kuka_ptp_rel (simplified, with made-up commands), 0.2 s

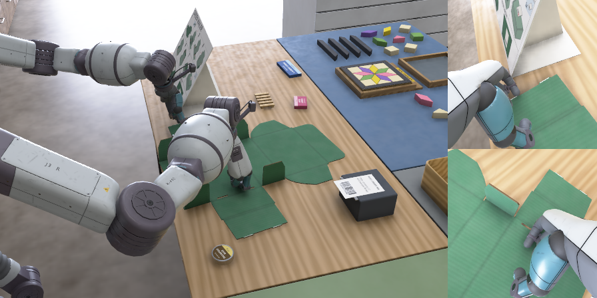R joints 72 29 -67 86 56 -89 138, 747 -57 27, 5 59 -81, 8 -81 -58, 30, tips 24 22 137, 24 90 138, 9 54 93. L joints 59 44 -54 101 41 -99 133, 691 263 34, 14 -37 -92, -7 -93 36, 35, tips 24 -22 137, 23 -101 141, 8 -54 93. Torso joints 522. Base. Camera 301 -1141 941, 29 76 -58, 92 -38 -4

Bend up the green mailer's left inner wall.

R: PTP_REL {A1 -0.02, A2 -0.02, A3 0.02, A4 -0.18, A5 0.06, A6 0.08, A7 -0.15}
R: GRIP(43.7)
R: SET_index({index_x -0.2, index_y 2.1, index_z -0.6})
L: PTP_REL {A1 0.33, A2 0.99, A3 1.95, A4 1.00, A5 4.69, A6 1.57, A7 -0.65}
L: GRIP(19.8)
L: SET_index({index_x 1.0, index_y 3.5, index_z -1.8})
SET_base({forward 0.0, left 0.1, turn_left 0.05})
